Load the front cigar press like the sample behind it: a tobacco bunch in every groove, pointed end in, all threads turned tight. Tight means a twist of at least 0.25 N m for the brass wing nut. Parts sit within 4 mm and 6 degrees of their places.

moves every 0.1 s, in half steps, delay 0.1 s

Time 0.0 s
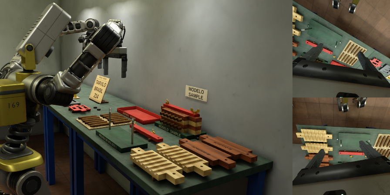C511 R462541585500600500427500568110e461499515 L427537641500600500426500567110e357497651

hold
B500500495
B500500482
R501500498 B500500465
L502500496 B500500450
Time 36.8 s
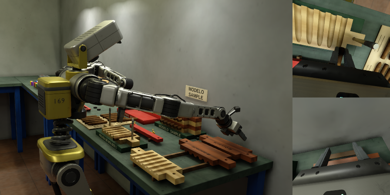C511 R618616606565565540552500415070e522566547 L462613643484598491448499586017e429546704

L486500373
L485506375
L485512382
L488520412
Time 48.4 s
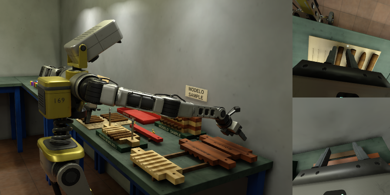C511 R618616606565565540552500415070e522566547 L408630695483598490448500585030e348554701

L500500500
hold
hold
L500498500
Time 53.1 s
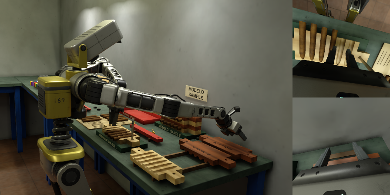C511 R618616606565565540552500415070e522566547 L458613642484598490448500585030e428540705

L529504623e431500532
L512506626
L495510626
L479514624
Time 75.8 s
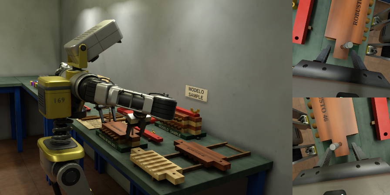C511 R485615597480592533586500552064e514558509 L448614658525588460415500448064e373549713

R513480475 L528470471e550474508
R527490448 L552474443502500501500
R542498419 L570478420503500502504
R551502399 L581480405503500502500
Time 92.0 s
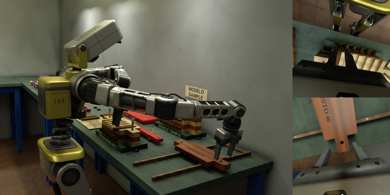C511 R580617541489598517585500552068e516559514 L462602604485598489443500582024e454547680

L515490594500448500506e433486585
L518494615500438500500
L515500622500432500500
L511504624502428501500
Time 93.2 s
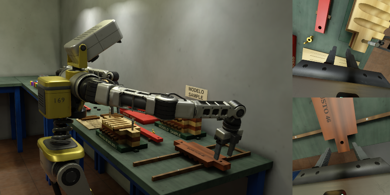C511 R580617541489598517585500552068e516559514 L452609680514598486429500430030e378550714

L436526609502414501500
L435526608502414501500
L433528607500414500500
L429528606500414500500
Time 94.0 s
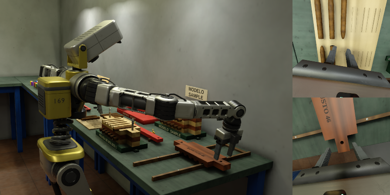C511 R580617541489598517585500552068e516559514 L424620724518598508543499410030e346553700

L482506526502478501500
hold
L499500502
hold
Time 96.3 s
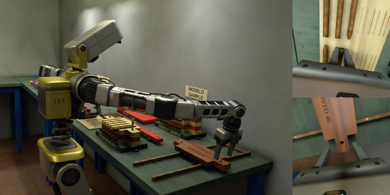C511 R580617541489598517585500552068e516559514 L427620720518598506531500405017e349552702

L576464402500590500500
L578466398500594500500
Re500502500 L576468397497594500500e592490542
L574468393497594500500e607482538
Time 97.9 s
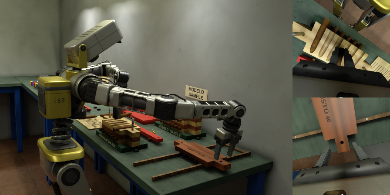C511 R580617541489598517585500552068e516559514 L460602618485598488432499573017e446545690

L489528446498532499500
L496534475
L500532493
L502518501500500500500
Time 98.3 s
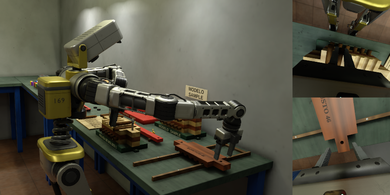C511 R580617541489598517585500552068e516559514 L457608608483598491448499585017e452549683

hold
hold
L500500500
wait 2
L497500500501500498507
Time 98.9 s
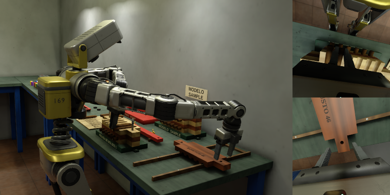C511 R580617541489598517585500552068e516559514 L457610608483598491448499586017e452550683

hold
hold
hold
L500496500
L500482500
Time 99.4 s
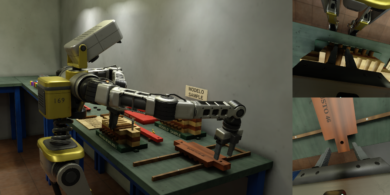C511 R580617541489598517585500552068e516559514 L457609608484598491448499586024e452549683

L499468502
L496458512
L488454528
L471464563e450476555
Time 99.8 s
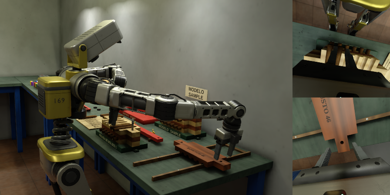C511 R580617541489598517585500552068e516559514 L456602610484598491448499585024e450545686

L458476595502500501506e420482581
L452486611
L452494615
L452502618499500502500
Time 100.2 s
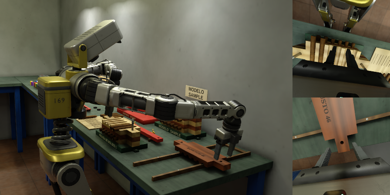C511 R580617541489598517585500552068e516559514 L448597631484598492448499585030e428544705

L457508621
L463516623e348516540
L469522622
L475526624
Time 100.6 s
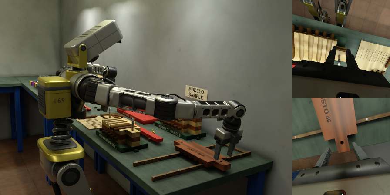C511 R580617541489598517585500552068e516559514 L439599657484598490448500585030e394548715

L476528625
L481532626
L484534625
L486536625
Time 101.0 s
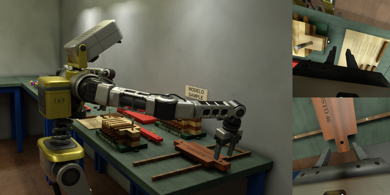C511 R580617541489598517585500552068e516559514 L434606688484598490448500585030e374552713

L486538625
L489540624
L492542624500500500500
L494540617
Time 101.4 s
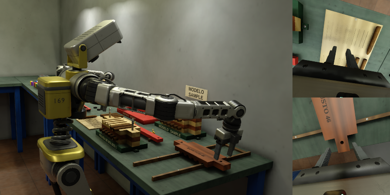C511 R580617541489598517585500552068e516559514 L432615714484598490448500585030e369554712

L495536606e521502508
L496528580e518498505
L499518550
L500510524
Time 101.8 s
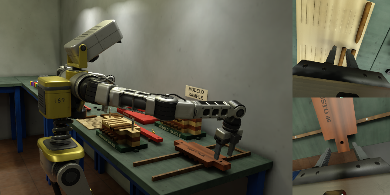C511 R580617541489598517585500552068e516559514 L431620731484598489448501585030e373554713

hold
hold
hold
hold
L500518500
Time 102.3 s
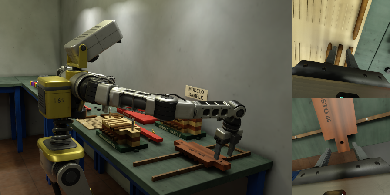C511 R580617541489598517585500552068e516559514 L431621733484598490448500585030e373554713

L500534500
L498542499
L500538500
L500522500
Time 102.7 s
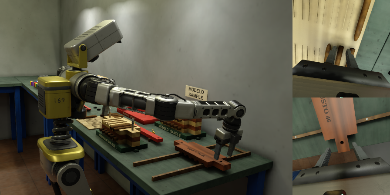C511 R580617541489598517585500552068e516559514 L431628733484598490448500585030e375556713

L500506500500500500485
hold
hold
hold
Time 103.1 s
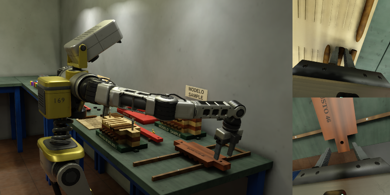C511 R580617541489598517585500552068e516559514 L431630733484598490448500585017e375556713

L499498502
L500484500
L501470498
L504466491
L512466479
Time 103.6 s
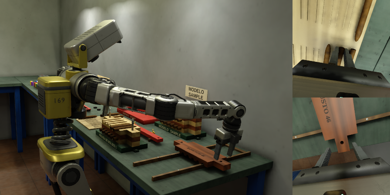C511 R580617541489598517585500552068e516559514 L431626732484598490448500585017e374555713

L530464453
L549462427
L558460409
L560462400
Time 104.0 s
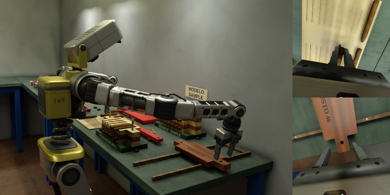C511 R580617541489598517585500552068e516559514 L439617720484598491448500585017e378554714

L562466397e559488510
L565466396
L561468394
L554470391
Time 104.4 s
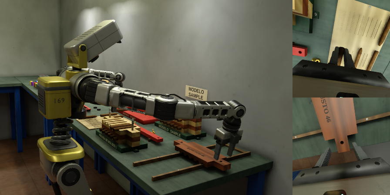C511 R580617541489598517585500552068e516559514 L452609697484598491448499585017e393552715

L546472388
L538474385e578486489
L527478380
L515482377
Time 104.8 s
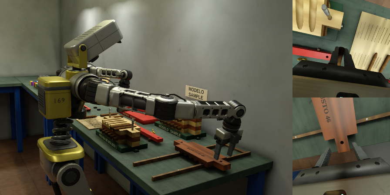C511 R580617541490598517585500552068e516559514 L462603671484598491448499585017e411549713

L502488375
L491492377
L478496378e575488462
L470502379
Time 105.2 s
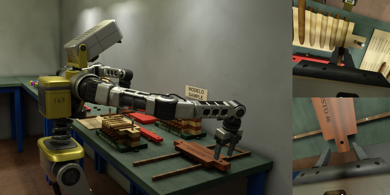C511 R580617541489598517585500552068e516559514 L461601644484598491448500585017e429548705

L469506383
L471512392
L477522421
L487528452
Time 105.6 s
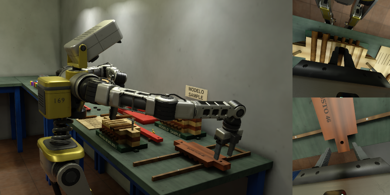C511 R580617541489598517585500552068e516559514 L454603619484598491448499586017e444548693

L495532479
L501530496
L502518501
hold
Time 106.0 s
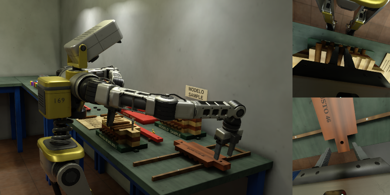C511 R580617541489598517585500552068e516559514 L453609615484598490448500585017e446552691

hold
L500500500
L500500500500500500507
hold
hold
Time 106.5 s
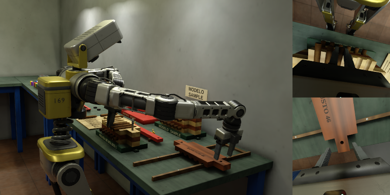C511 R580617541489598517585500552068e516559514 L453610615484598490448500585024e446552691

hold
L500498500
L500486500
L499470502
L498466506
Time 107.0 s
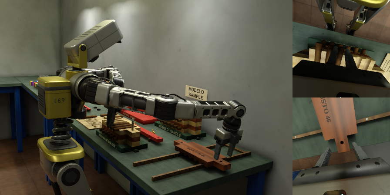C511 R580617541489598517585500552068e516559514 L453606615484598490448500585024e446550691

L496472517
L485480546
L475488575
L466492601e398494573
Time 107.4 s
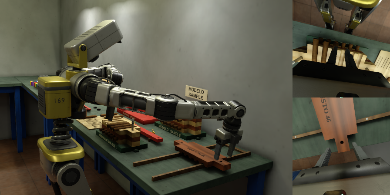C511 R580617541489598517585500552068e516559514 L450602625484598490448500585024e437548699

L460496613502500501506
L458500617
L455504617
L451508617
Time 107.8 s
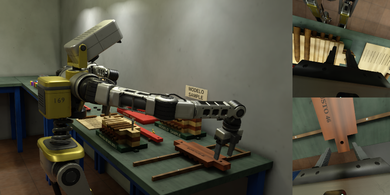C511 R580617541489598517585500552068e516559514 L441601650484598490448500585030e407549714

L446514613
L439518609
L435522608
L431526606
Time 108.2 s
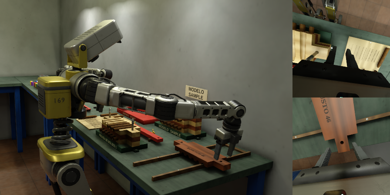C511 R580617541489598517585500552068e516559514 L428605675484598490448500585030e373552713

L431528603
L429532602
L426534599
Re500498500 L424534596e431500452
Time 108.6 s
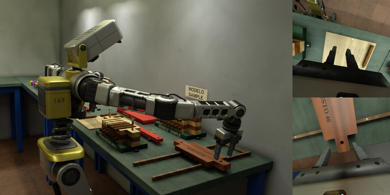C511 R580617541489598517585500552068e516559514 L412612697484598490448500585030e349551702

L425534594e446502458
L428534589e460500470
L432532580
L450524558
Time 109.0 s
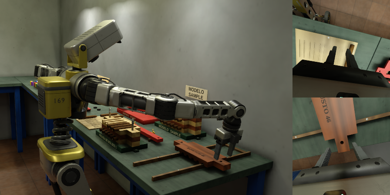C511 R580617541489598517585500552068e516559514 L396619716484598490448500585030e340551695

L470516535
L487508518
L495502507500500500500
hold
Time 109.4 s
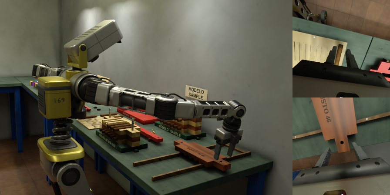C511 R580617541489598517585500552068e516559514 L392621721484598490448500585030e339551694

hold
hold
L501518498
L501536498
L500540500
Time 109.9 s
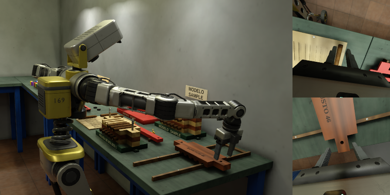C511 R580617541489598517585500552068e516559514 L392624721484598490448500585030e340551695

L498536499
L498522499
L500508500500500500485
hold
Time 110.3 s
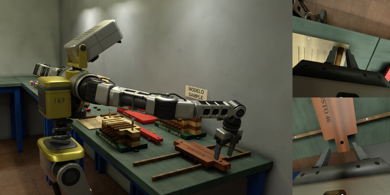C511 R580617541489598517585500552068e516559514 L392630721483598490448500585030e341550696

hold
hold
L500498500
L500484500
L501468498
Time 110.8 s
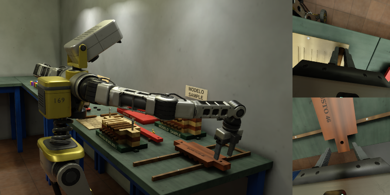C511 R580617541489598517585500552068e516559514 L392629721483598490448500585017e341550695

L507460493
L517458483
L536448462e500506503
L554436440e512510511
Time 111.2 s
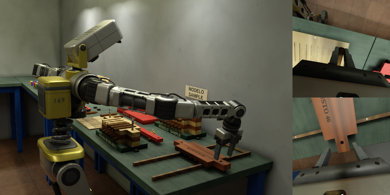C511 R580617541489598517585500552068e516559514 L396618716484598490448500585017e340551695

L566430429e526508523
L570432424
L572434421
L572436418
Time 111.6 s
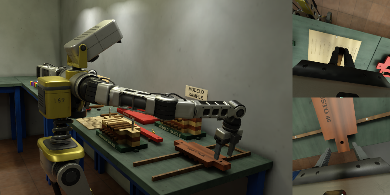C511 R580617541489598517585500552068e516559514 L409605702483598491448499585017e348551702

L572440414
L571444408
L566450402
L562458397e621474533
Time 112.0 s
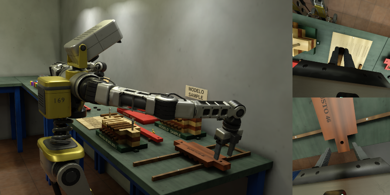C511 R580617541489598517585500552068e516559514 L426590679483598491448499585017e370549712

L559468390e630468523
L557476386e641464508
L551488382
L546498378
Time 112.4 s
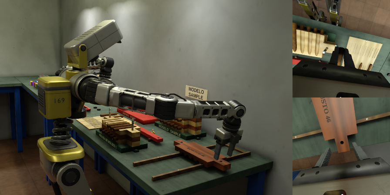C511 R580617541490598517585500552068e516559514 L437585658483598491448499585017e401542714

L541510378
L541526382e636486444
L536554396e617504440
L529578413e596524443
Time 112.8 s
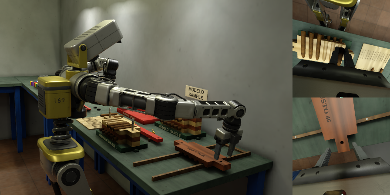C511 R580617541490598517585500552068e516559514 L445589632483598491448499586017e431539703

L519584445
L510576475498500499500
L505560493
L501540498
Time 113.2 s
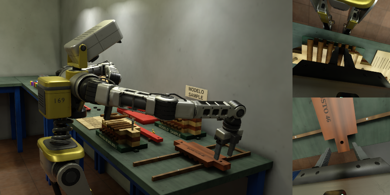C511 R580617541489598517585500552068e516559514 L448606622483598491448499586017e440547697

L501520498
hold
hold
hold
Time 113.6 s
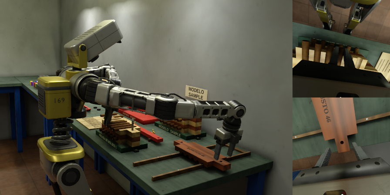C511 R580617541489598517585500552068e516559514 L448610622483598490448499585017e440549697

L502500501500500500507
hold
hold
hold
hold
